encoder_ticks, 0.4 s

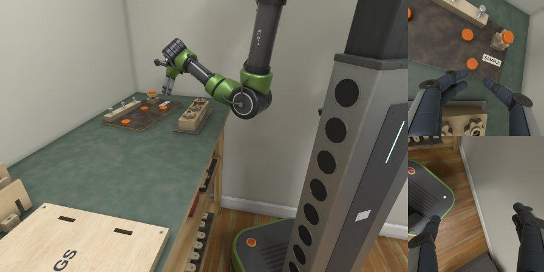R joints 7 -47 126 17 -91 29, 196 -211 767, 38 -11 -92, 69 -63 36, 126, tips 0 -75 146, 12 74 147, -12 74 147. L joints 33 -1 117 39 -67 116, 531 426 942, 41 20 -89, 85 -44 30, 27, tips 0 21 145, 12 -23 146, -12 -23 146. Torso joints 642. Base. Camera -505 572 1241, 85 -26 -47, -29 -96 0
2122,1516,3480,2245,1018,2378,126,0,-75,146,12,74,147,-12,74,147,2420,2032,3374,2487,1283,3368,27,0,21,145,12,-23,146,-12,-23,146,642,0,0,2048

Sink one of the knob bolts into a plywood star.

2122,1516,3480,2245,1018,2378,126,0,-75,146,12,74,147,-12,74,147,2510,2197,3197,2473,1230,3369,29,0,23,146,12,-23,147,-12,-23,147,642,0,0,2048
